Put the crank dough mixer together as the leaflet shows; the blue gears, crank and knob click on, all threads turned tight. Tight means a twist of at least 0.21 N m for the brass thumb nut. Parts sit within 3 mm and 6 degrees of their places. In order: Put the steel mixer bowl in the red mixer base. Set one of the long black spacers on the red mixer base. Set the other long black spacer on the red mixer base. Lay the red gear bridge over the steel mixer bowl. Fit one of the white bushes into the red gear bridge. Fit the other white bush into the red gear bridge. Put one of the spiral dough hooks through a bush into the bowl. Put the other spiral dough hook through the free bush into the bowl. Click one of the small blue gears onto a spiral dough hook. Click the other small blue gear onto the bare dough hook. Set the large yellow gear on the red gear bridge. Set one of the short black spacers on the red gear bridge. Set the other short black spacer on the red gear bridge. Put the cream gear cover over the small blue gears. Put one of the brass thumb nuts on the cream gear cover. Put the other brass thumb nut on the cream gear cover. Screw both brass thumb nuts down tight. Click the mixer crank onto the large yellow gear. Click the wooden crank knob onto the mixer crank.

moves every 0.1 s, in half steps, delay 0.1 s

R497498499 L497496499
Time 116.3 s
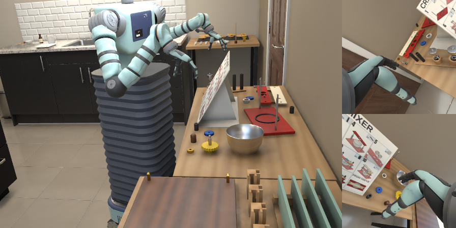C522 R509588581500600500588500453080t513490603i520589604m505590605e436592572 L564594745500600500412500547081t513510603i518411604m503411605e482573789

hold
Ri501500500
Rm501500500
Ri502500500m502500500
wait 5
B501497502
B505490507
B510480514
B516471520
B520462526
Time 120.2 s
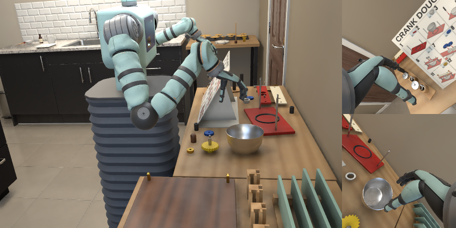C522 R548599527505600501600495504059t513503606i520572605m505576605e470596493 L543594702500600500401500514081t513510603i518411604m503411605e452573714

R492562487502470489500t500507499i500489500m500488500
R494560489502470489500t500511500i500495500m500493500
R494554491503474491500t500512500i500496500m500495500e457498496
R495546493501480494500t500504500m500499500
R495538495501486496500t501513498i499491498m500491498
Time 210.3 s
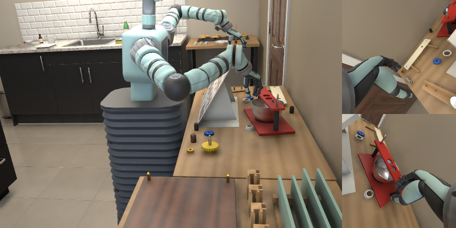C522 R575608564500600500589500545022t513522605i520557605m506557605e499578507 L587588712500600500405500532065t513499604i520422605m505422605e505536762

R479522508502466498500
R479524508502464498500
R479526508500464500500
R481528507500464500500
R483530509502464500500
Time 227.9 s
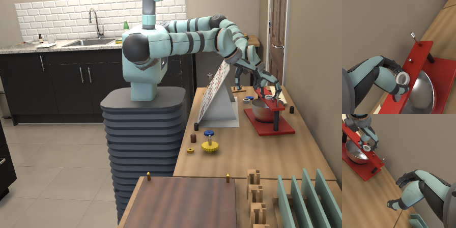C522 R563588529500600500600500507046t512510605i520568606m505569605e470542502 L599618585500600500408500538035t511486604i520439605m506438605e555546660

L497478505t501508500i500490500m500491500
L497462507498502500500t501509500i500489500m500490500
L493452519500508500500
L492448536502516498500
L489454551499526496500m499499500
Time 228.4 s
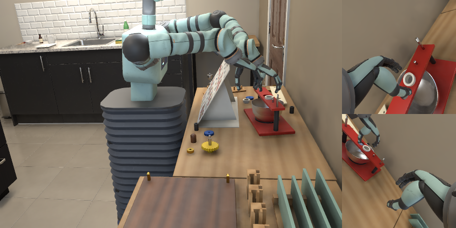C522 R563588529500600500600500507046t512510605i520568606m505569605e470542502 L599610588501600500409501542055t512494604i520428605m506427605e555541664

L486466559501532496500
L486474561501534496500e510476578
L484476560502536498500
L482476558502536498500
L476478561501536496500
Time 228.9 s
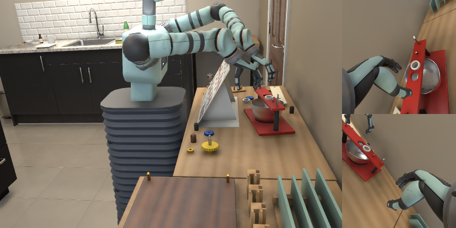C522 R563588530500600500600500507046t512510605i520568606m505569605e470542502 L595602603505600500427504568056t512495604i520427605m505427605e558533685

L468480573500534498500
L458482585498534500500
L455486593496534503500
L462492594496534503500
L486498582500536502500
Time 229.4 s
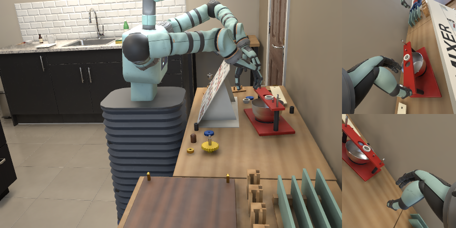C522 R563588530500600500600500507046t512510605i520568606m505569605e470542502 L586597624506600496452507588056t512495604i520427605m505427605e555532711

L516502566506534501500
L536504555510534500500
L543506545510534498500
L542514543510534498500
L536524544510534498500
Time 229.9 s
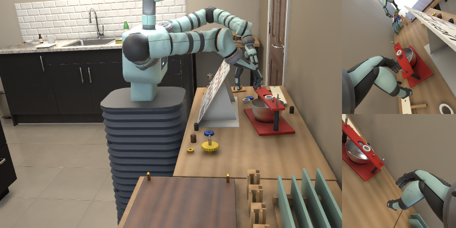C522 R563588529500600500600500507046t512510605i520568606m505569605e470542502 L593599640506600500483501599056t512495604i520427605m505427605e552540725

L524544546506534499500
L510562547502534502500
L493576544501534504500e501552506
L483582540499534506500
L476582535499532506500
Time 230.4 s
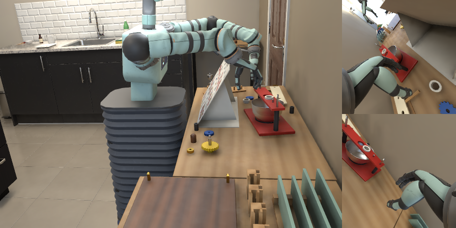C522 R563588530500600500600500507046t512510605i520568606m505569605e470542502 L597613651505600502513497599056t512495604i520427605m505427605e554554727

L473580531499530506500
L476568525499526504500
L483556517499518504500
L490540510500510502500
L495524505
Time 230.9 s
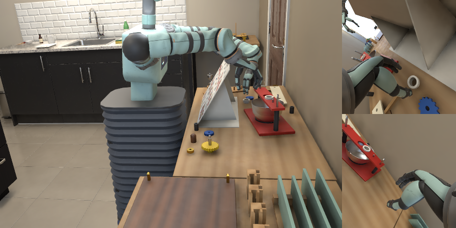C522 R563588530500600500600500507046t512510605i520568606m505569605e470542502 L591635659499600500538501592056t512495604i520427605m505427605e553568727

L496510503
L498500500
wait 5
L498498500
hold
hold
hold
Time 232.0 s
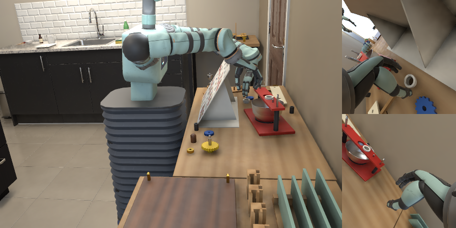C522 R563588530500600500600500507046t512510605i520568606m505569605e470542502 L591637659500600500539500592056t512495604i520427605m505427605e553570726

L496510501t500494500i500505500m500505500
L496524499
L496532499i500505500m500505500e502516489
L496530499t500495500i500505500m500505500
L496520501t500496500i500505500m500505500
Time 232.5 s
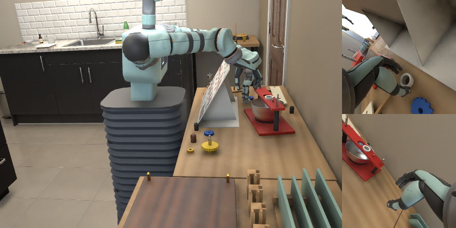C522 R563588530500600500600500507046t512510605i520568606m505569605e470542502 L591642658500600500539500592047t512490604i520431605m505431605e553573725

L498510502t500496500i500505500m500505500
Lt500496500i500505500m500505500
Lt500496500i500505500m500505500
Lt500496500i500505500m500505500
L498494500t500501500i500505500m500505500
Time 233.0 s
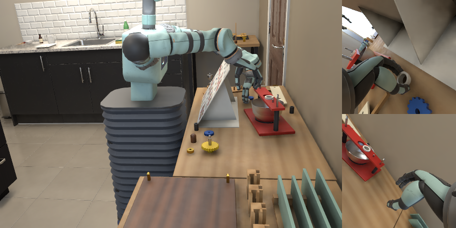C522 R563588530500600500600500507046t512510605i520568606m505569605e470542502 L590646658500600500539500592034t512485604i520439605m505439605e553575724

L498480500t500497500i499501500m500501500
L500462500500498500500t501492499i499502499m500502499
L507450493500490500500t501487498i499503499m500502499
L514444485500480500500i500504499m500504498
L519446480498472500500t501488498i500507499m500506498
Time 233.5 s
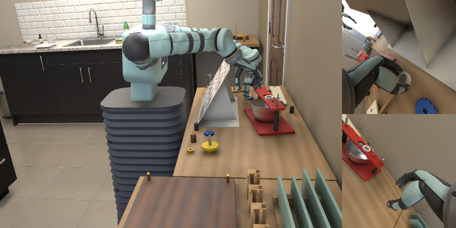C522 R563588530500600500600500507046t512510605i520568606m505569605e470542502 L592638657500600500534500594032t513484604i520440605m505440605e553571725

L522452478498466500500
L526454475500464500500i499507499e507464493
L526454475500464500500e508460488
L526454477500464500500
L524454477500464500500
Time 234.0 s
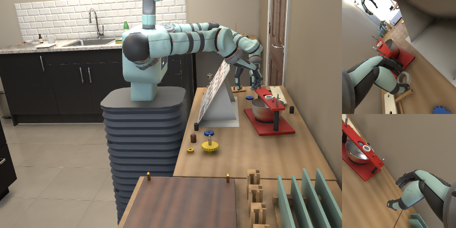C522 R563588530500600500600500507046t512510605i520568606m505569605e470542502 L599625650499600500502500600031t513484604i520440606m505440605e555561725

L524456475500464498500
L526456475500464498500
L524456475500464500500
L524454475500464500500
L524454475500464498500
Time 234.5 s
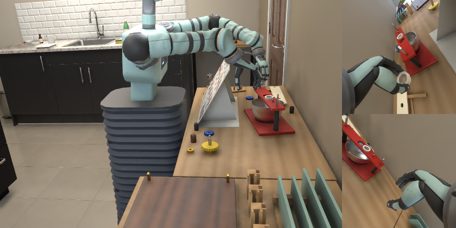C522 R563588530500600500600500507046t512510605i520568606m505569605e470542502 L606613643499600500467500595031t513484604i520440606m505440605e556550720

L524456473500464498500e504450465
L521458472500464500500e506448452
L519460468500464500500
L516462463500464498500
L511468457500464498500
